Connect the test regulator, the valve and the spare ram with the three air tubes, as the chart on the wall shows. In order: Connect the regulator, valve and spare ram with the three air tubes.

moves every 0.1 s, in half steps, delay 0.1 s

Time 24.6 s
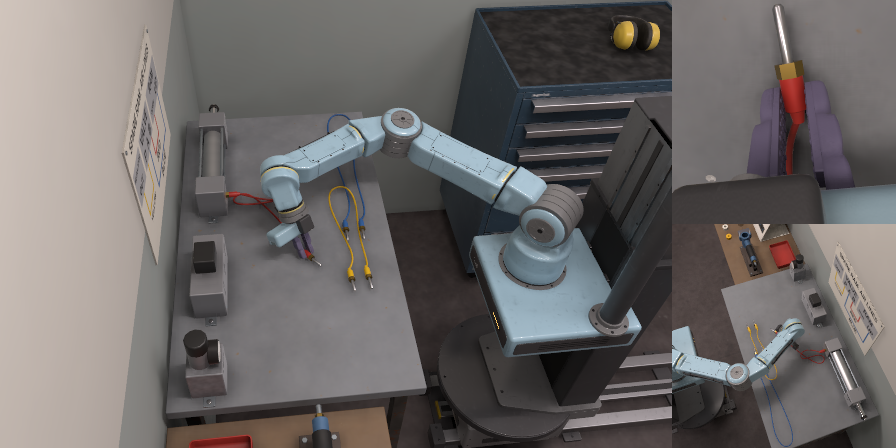C547 R490785488532588466427500432012e544742548

hold
hold
hold
R500478500500502500500
R500460500500508500500
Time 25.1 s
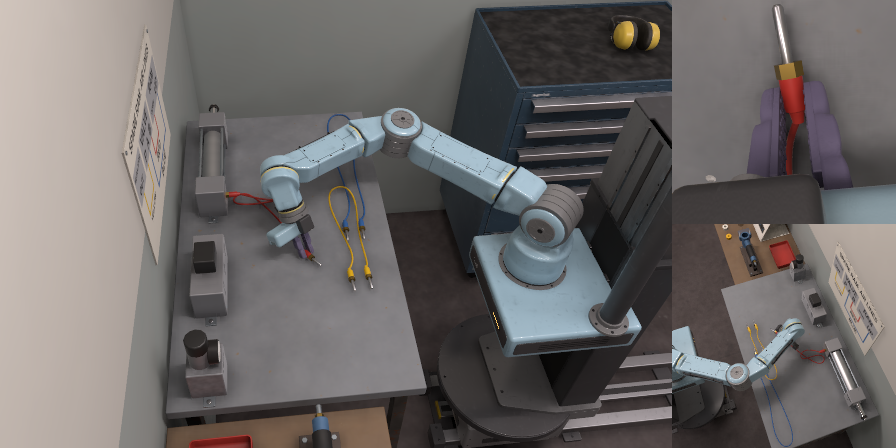C547 R490785488532588466427500432012e544741548

R497462499500520500500e509492511
R495476498500532500500e511510521
R493482499500538500500
R495480498498540501500
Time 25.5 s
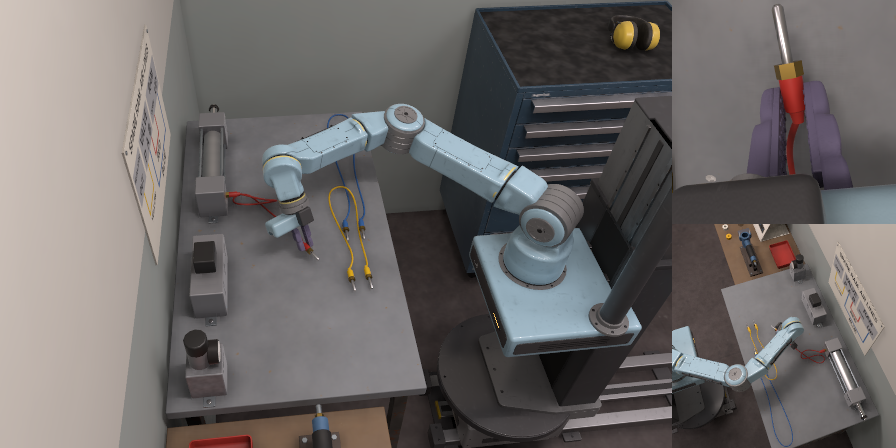C547 R490778488527588462418500443012e546740551

R492484497498538501500
R490484498500538500500
R490482498500536500500
R488484498500536500500e511506515
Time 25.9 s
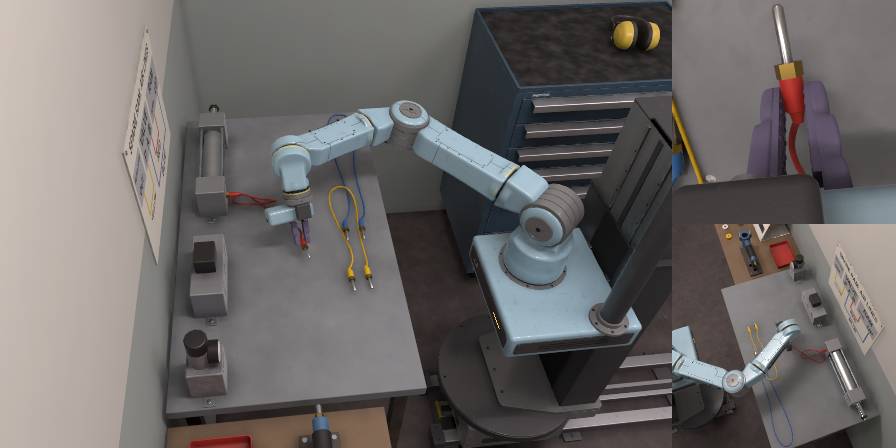C547 R488774488514588455405500470012e549741555

R487486499500538500500e507508512
R486486497500538500500e507504510
R484486498500538500500
R481490497500538500500
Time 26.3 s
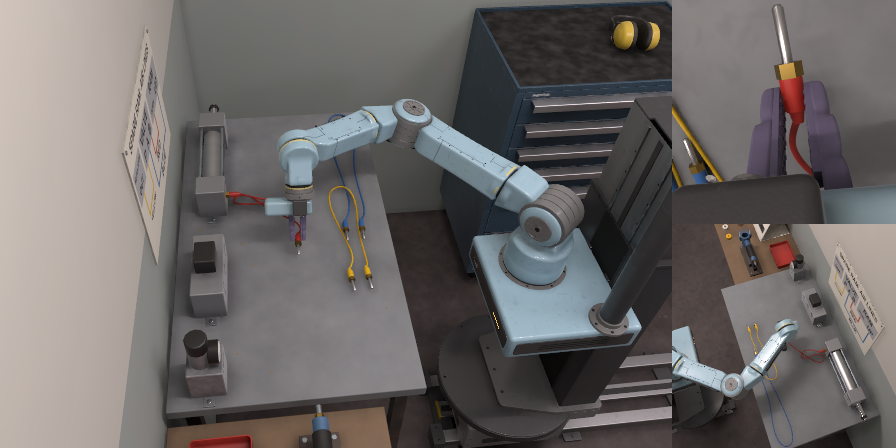C547 R485771487501588453400500497012e551741558

R480492498500538500500
R481492497500538500500
R480492498500538500500e503502503
R478494499500540500500e500504500
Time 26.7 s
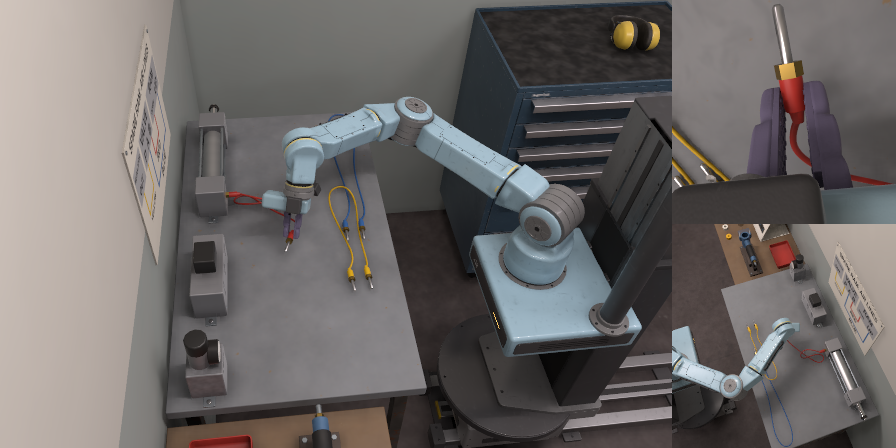C547 R481769487486588455404500529012e552741559

R480498498500538500500
R480498500501536502500
R480498500501538502500
R480500500500538500500
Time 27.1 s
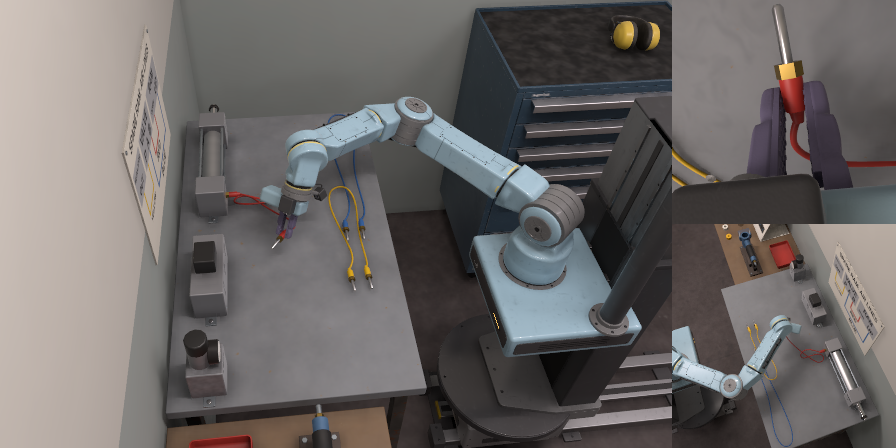C547 R476768487473588461417499556012e552739558

R480500498500538500500e493494490
R480502500500538500500e491500489
R480502500500538500500
R481502502500538500500
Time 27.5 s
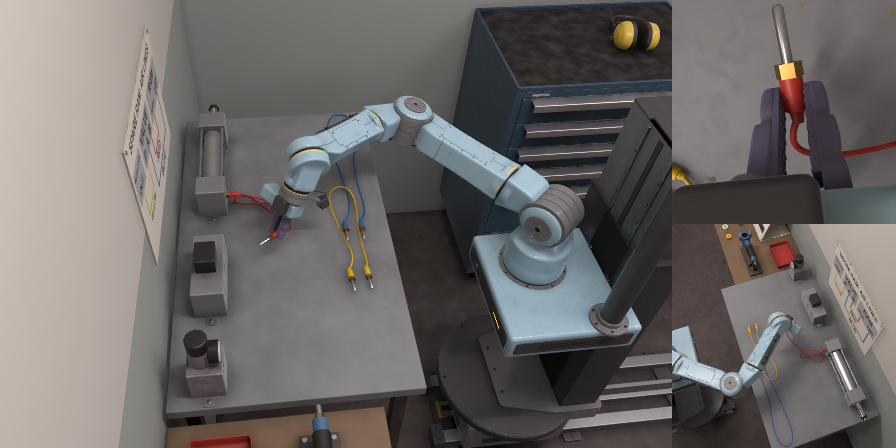C547 R472768486463588470436499577012e550738556

R481504502500538500500
R481504502500538500500
R481504502500538500500e487494480
R483506501502536499500
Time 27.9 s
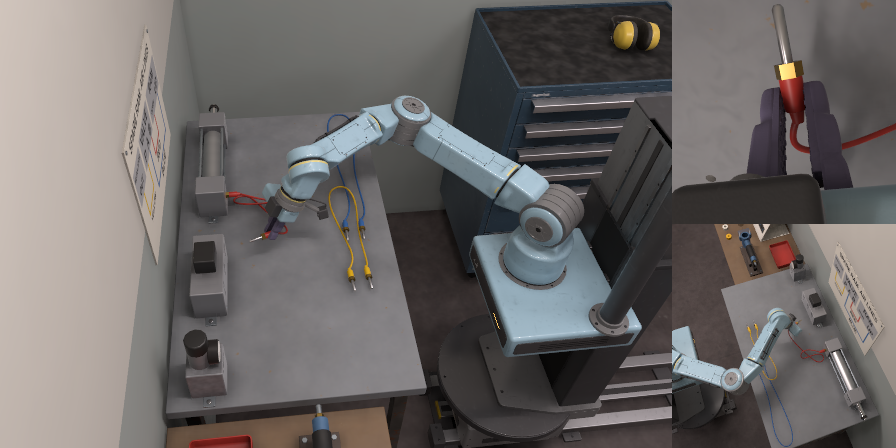C547 R467769487456588482461500592012e548736552

R483508501500538500500
R483508501500536500500
R478512501500522500500
R475514498500510500500
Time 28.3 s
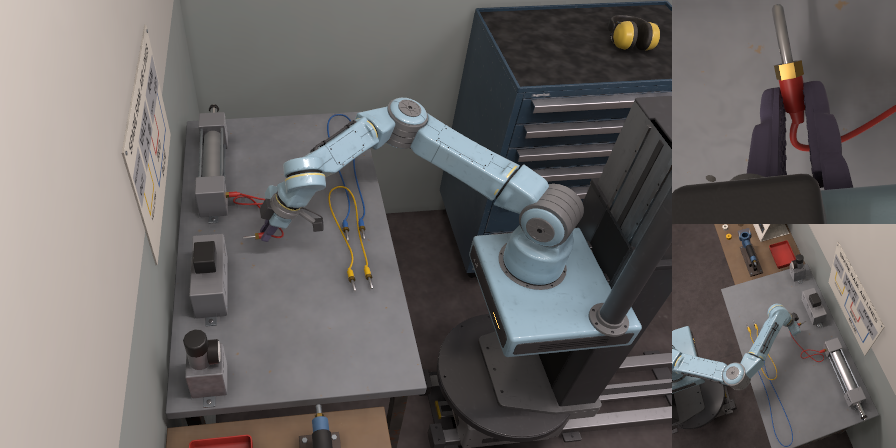C547 R464770487453588493485500599012e546734549

R484512498500504500500
hold
hold
R497504488
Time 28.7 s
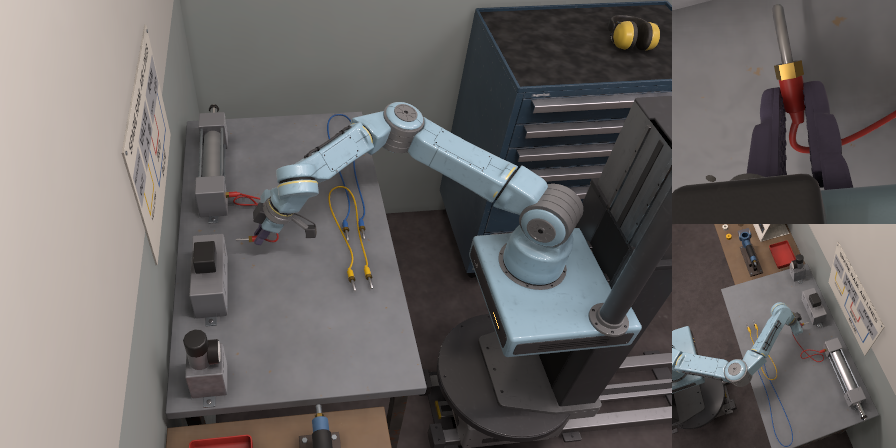C547 R461772487452588495490500599012e544735546

R494508476
R491512469502500499500e482512473
R489512470
R487512475
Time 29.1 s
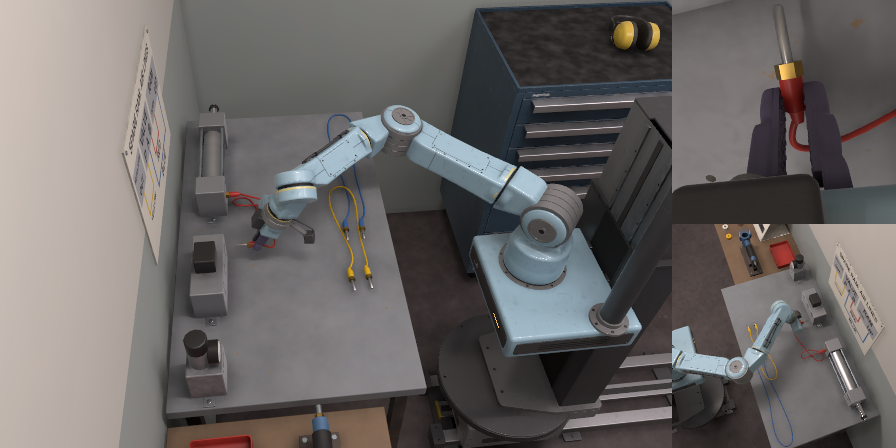C547 R460774483452588496489499599012e542736543

R489508485
R489504494
R488500497
R488500498
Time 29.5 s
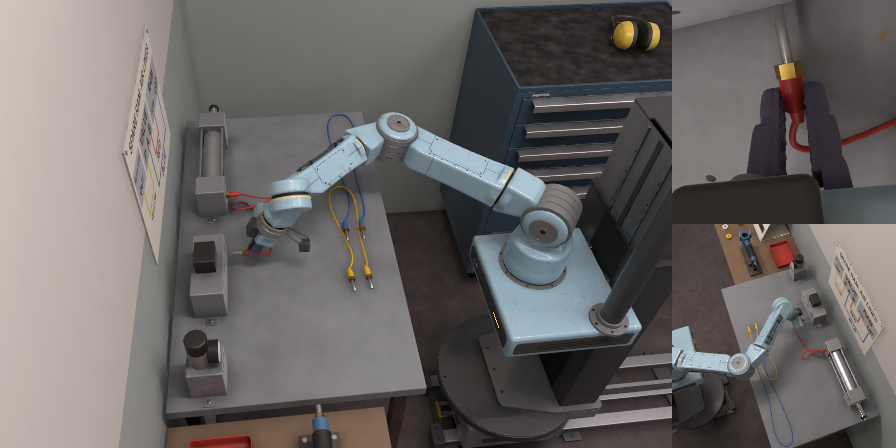C547 R457776479452588496490499599012e540738538

R488500498
R488500497
R487500499
R491500500
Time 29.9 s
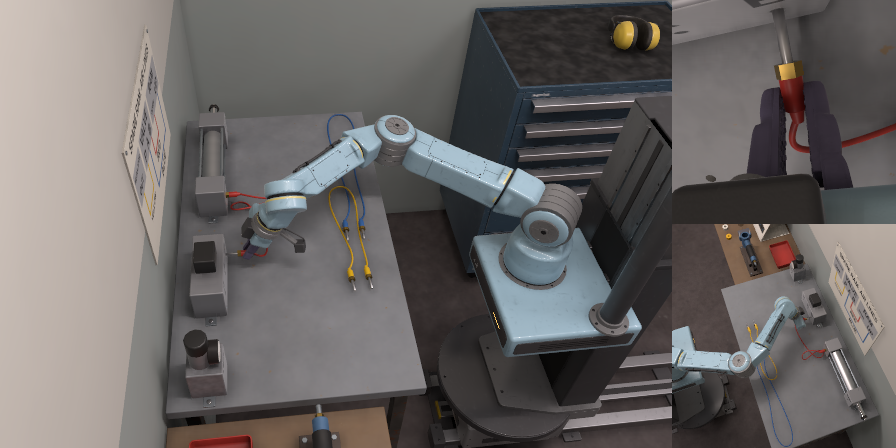C547 R454775478452588496489499599012e538738536

hold
hold
R489500500
R480500500
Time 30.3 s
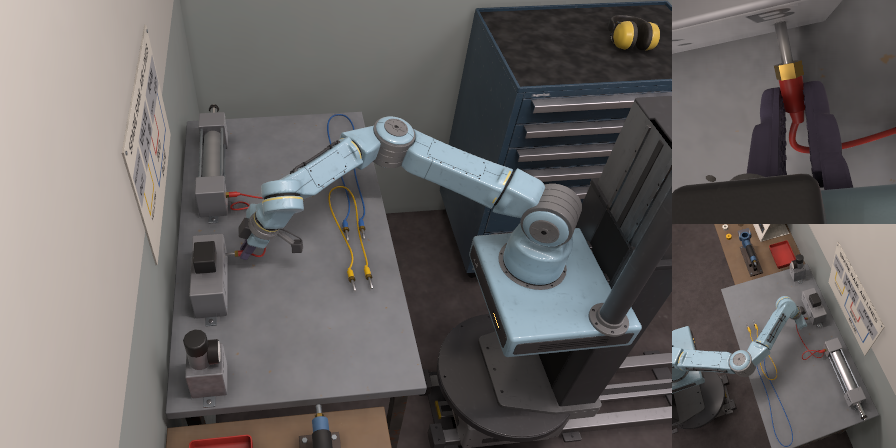C547 R453775478453588496489499599012e538738535

R473498499
R473500499
R471500499
R470500500
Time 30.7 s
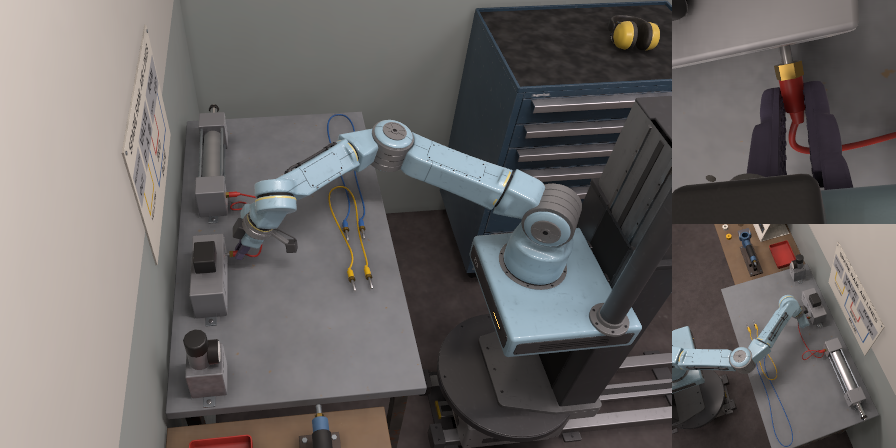C547 R450775478454588496490499599012e537738531

R478500501
hold
hold
R494502501e501510506
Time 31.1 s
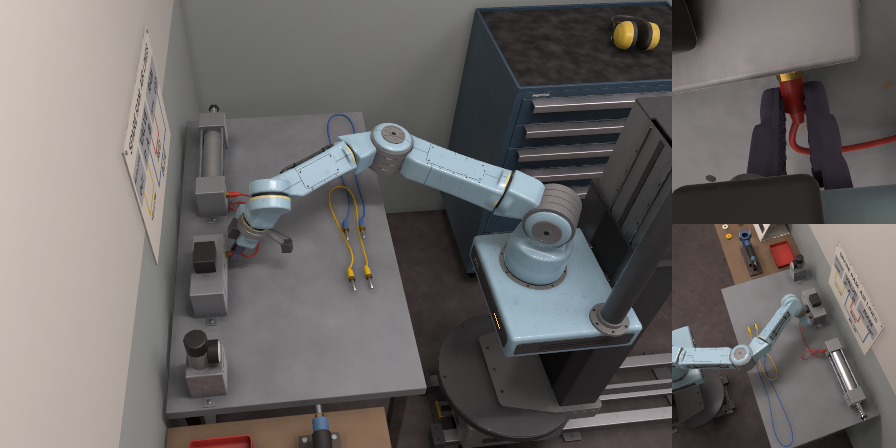C547 R448775477455589496490500599012e536738529

R502502504
R503502503
hold
R503500501
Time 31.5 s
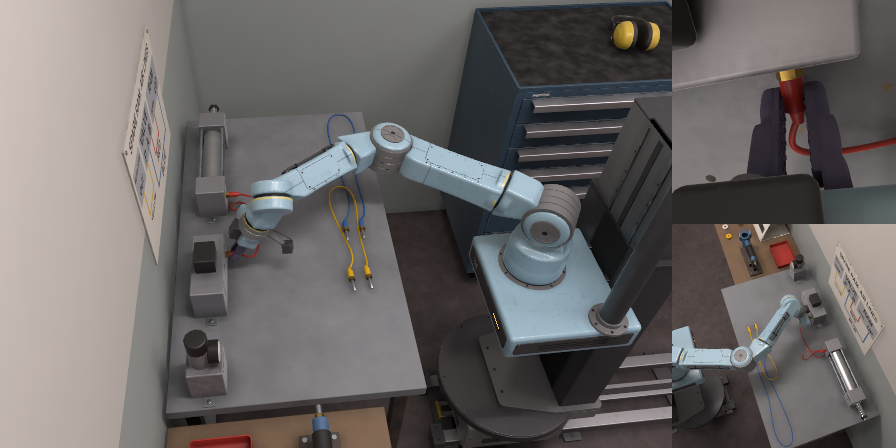C547 R448775478452588495489499599012e536739531

hold
R503500501500500500510
R501500502500500500509
R499500503
hold
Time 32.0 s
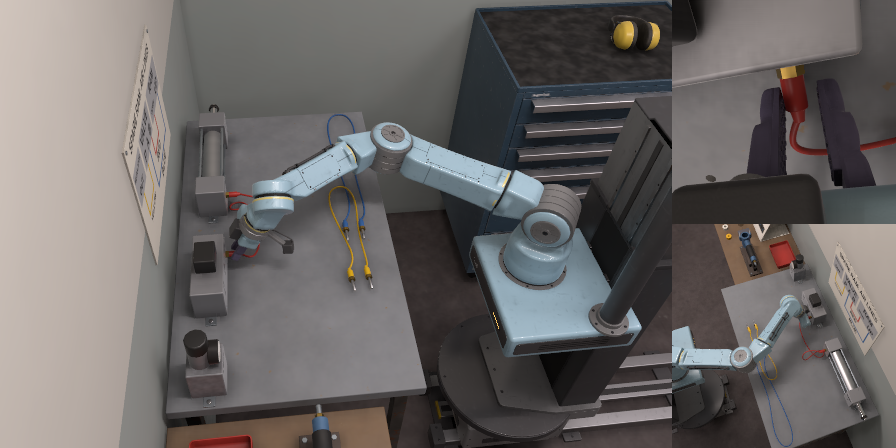C547 R448775477452588495489499599021e536739531

hold
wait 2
R509480500
R524458500
R540452507500486500500
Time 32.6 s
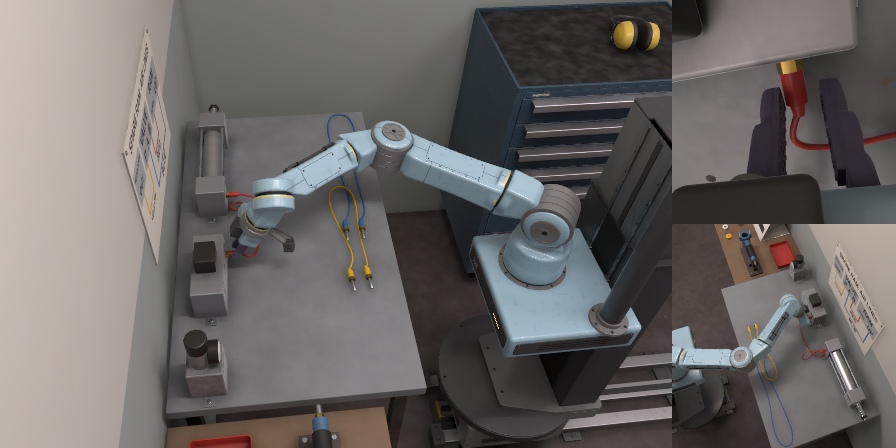C547 R450771478452588495489499599021e537736532

R547464517498470501500e527490558
R550482531496464502500
R553496538496462502500
R552504540498462501500
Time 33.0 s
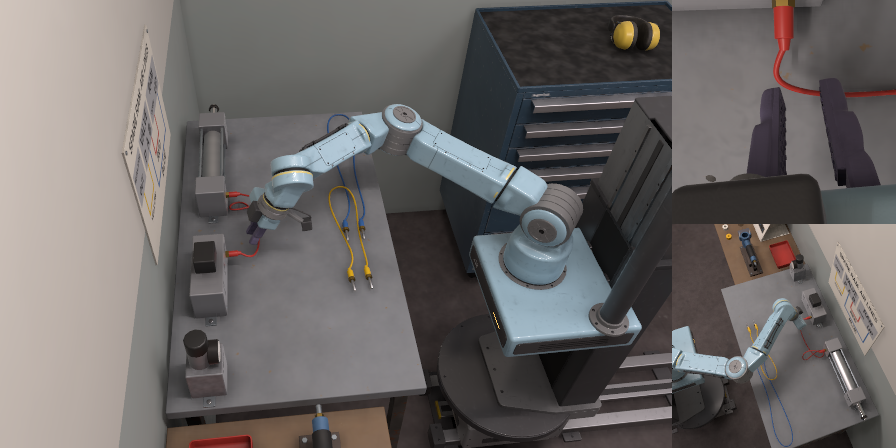C547 R460766482454587484469500595021e543735543

R552504540498462501500e541524569
R553506542496462502500
R551508541496462502500
R551506541496462502500
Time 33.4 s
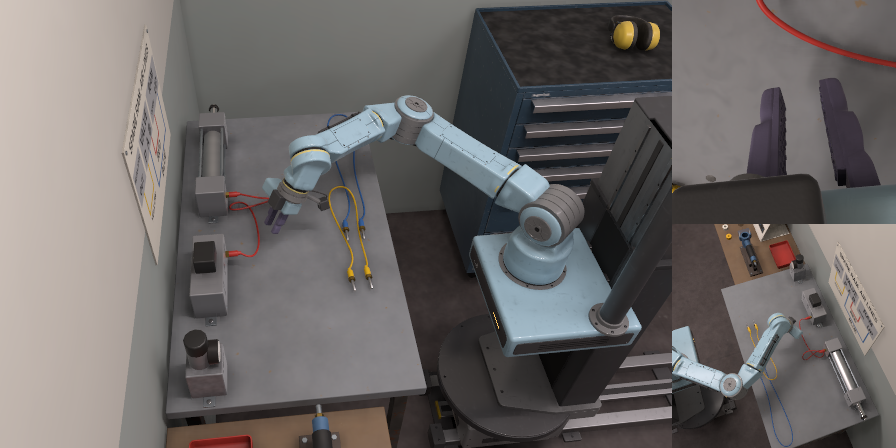C547 R473768492460586469440501580021e554740561

R553506542498460501500
R554504544498462501500e542524547
R553504542496462502500
R551508543496462502500
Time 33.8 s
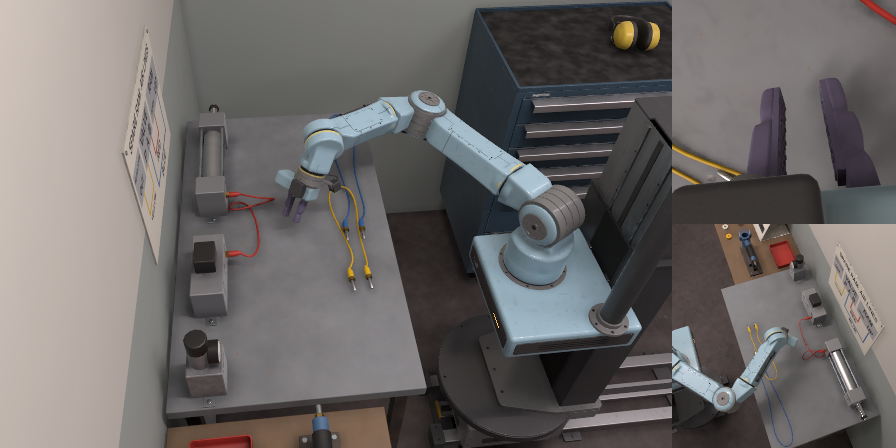C547 R483769500468585459422501562021e561743569

R552506541498462501500
R554506544498462501500
R552504545498464501500e540516531
R553506542498462501500
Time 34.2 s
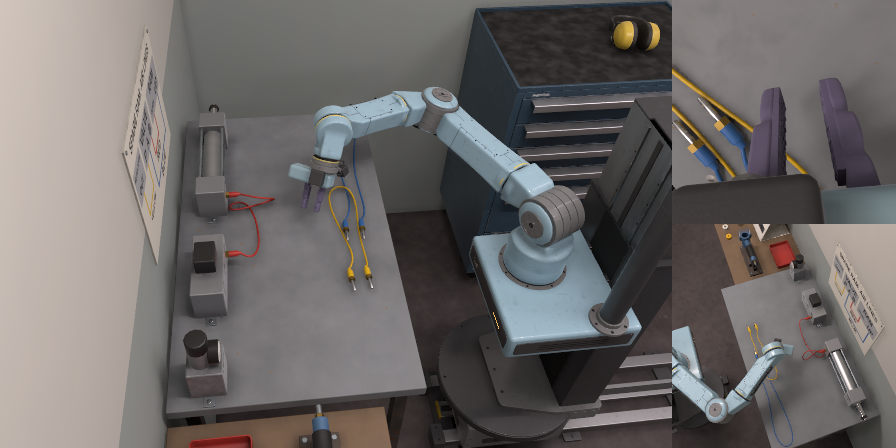C547 R494770510481584450407501537021e571746578

R553506542498462501500
R554506544498462501500
R552506545498462501500
R551506543498464501500e534498518
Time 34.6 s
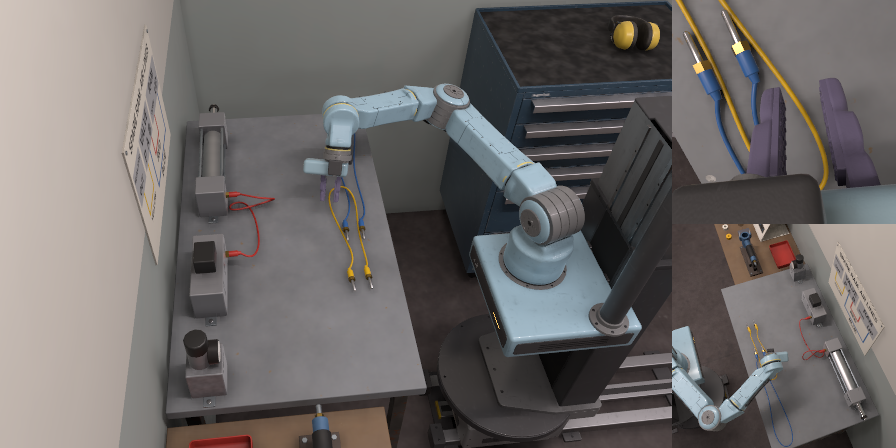C547 R508771521497583445400500506021e581747585

R545504537498468501500e528498514
R527502521498480501500
hold
hold
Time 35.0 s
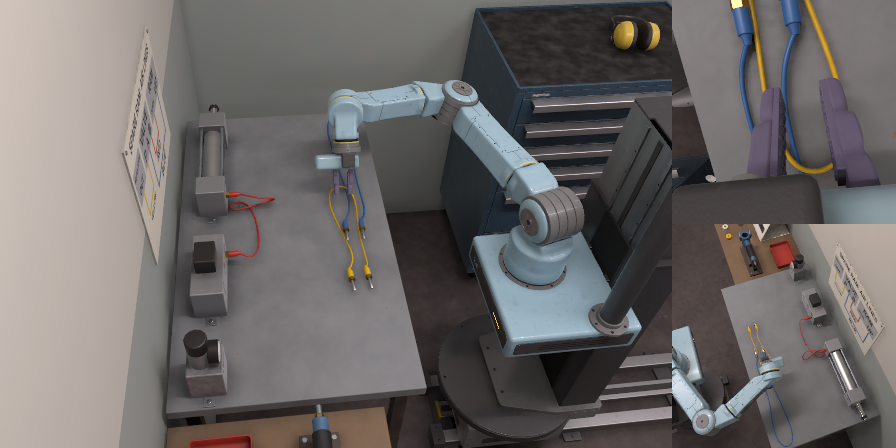C547 R514772526505583444400500491021e585747587

hold
hold
R501506478
R503510453
R506514432e470520487
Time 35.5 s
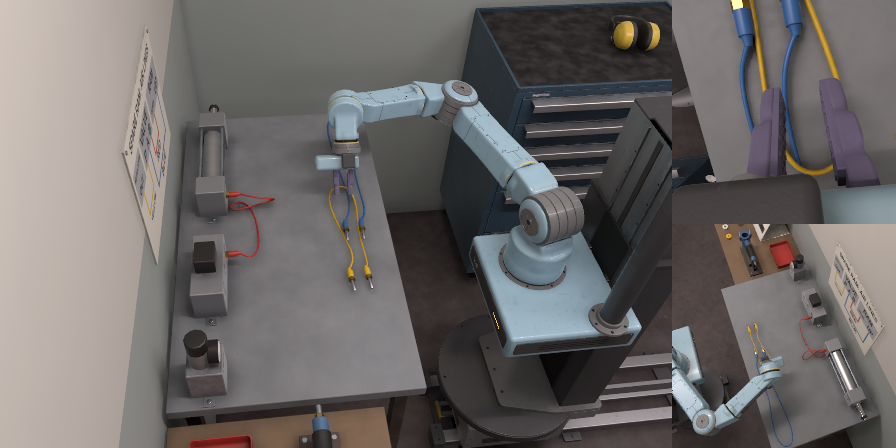C547 R514772524505583444400500491021e585747586

R505516426500498500500e470526487
R505524430e469524485
R504530444e475526487
R504536463
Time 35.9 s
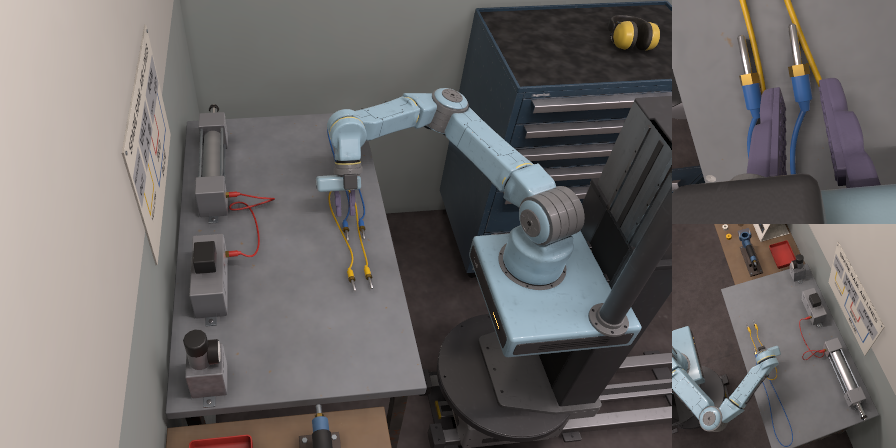C547 R515776509506583444401500490021e578752583

R503536481
R501526493
R499516498
R500508500
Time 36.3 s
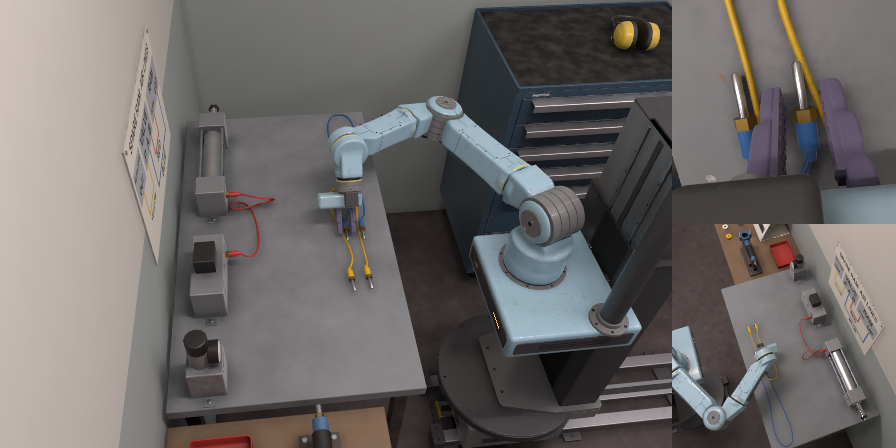C547 R516783504506583444401500490021e576757582

R500504504
R497502519
R495502535
R497500538e515502509
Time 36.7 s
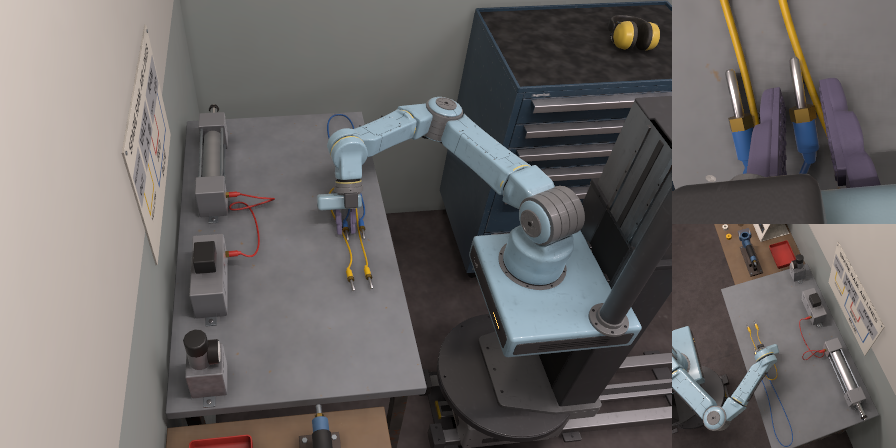C547 R515785505506583444401500490021e577757583

R497500529
R496500517
hold
hold
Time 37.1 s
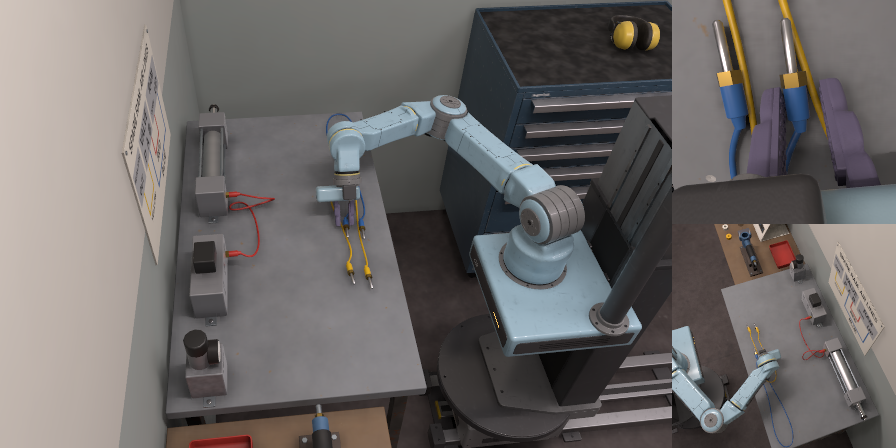C547 R515785512506583444401500490021e580757584

hold
hold
R501500502
R503500507500502500500
R503502512500504500500
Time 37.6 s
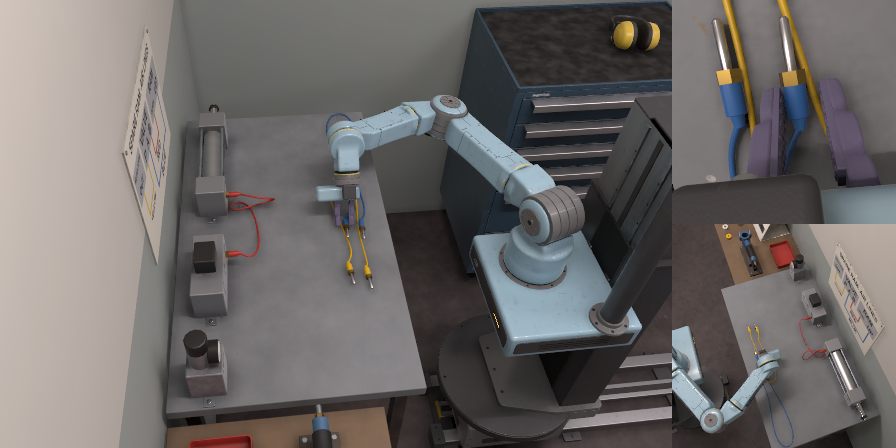C547 R515785512506583444401500490021e580757585

R502502510
hold
hold
R500500500500500500479
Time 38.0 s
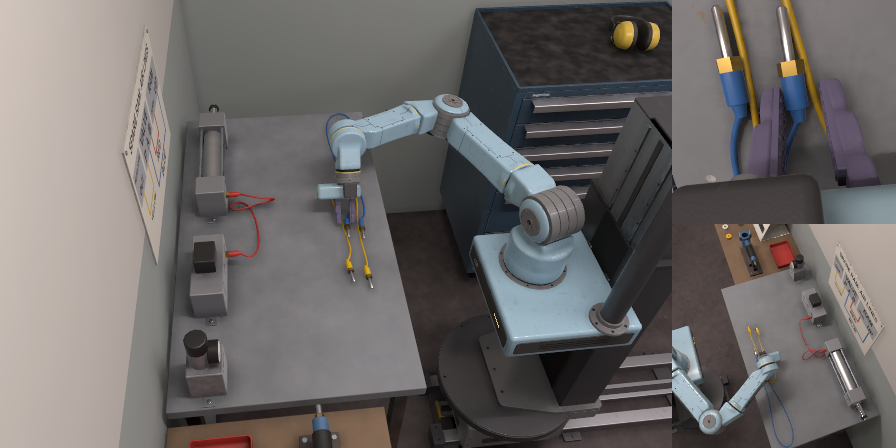C547 R515785514505583444400500492021e581757585

hold
hold
hold
hold
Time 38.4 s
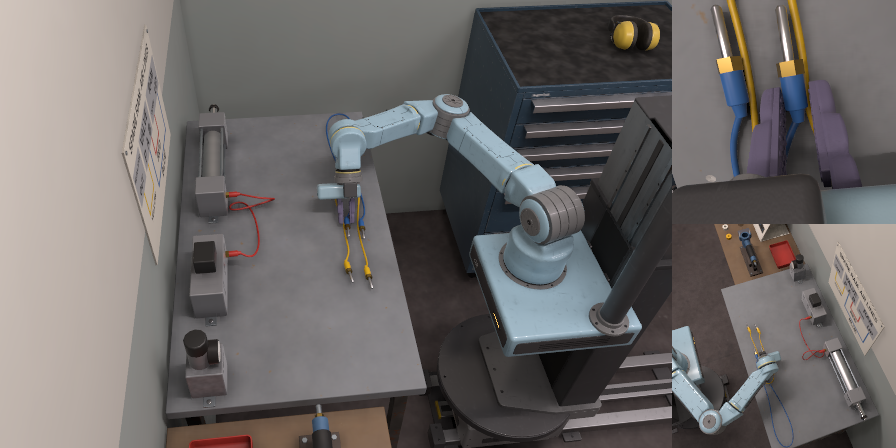C547 R515785514505583444400500492013e581757585

hold
hold
hold
R498474501500502500500
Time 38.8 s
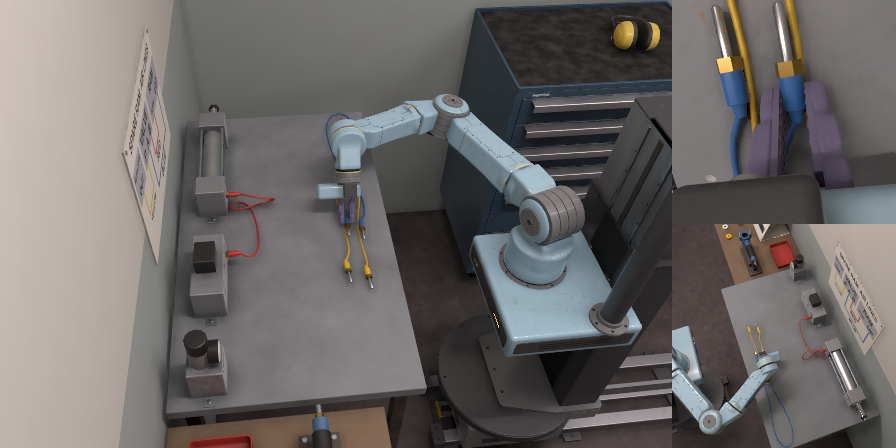C547 R515785514505583444400500492012e581757585

R495448504503506501500
R488436514508516508500e510456502
R478438529511528510500e520456506
R464454548512532512500e519458505
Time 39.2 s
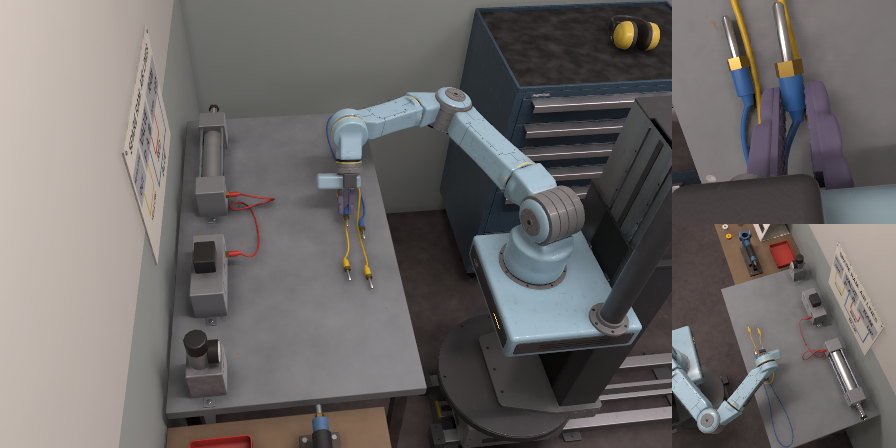C547 R514776515499584446400498498012e582750585

R455474561514532513500e518472505
R450490570514532513500
R450498572513532514500
R449500572514534513500
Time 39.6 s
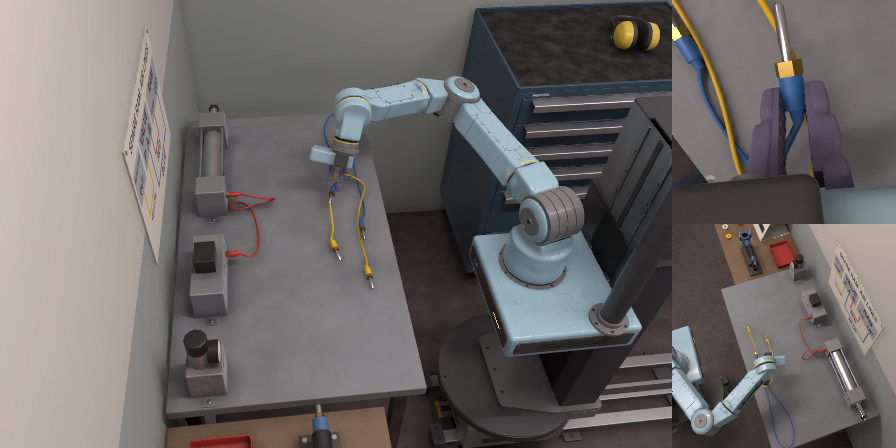C547 R503769529477588459404486524012e587743587

R449498572514534513500e507490501
R450498572514532513500e504494500
R451500573514532513500e502494499
R451498573514532513500e499492498
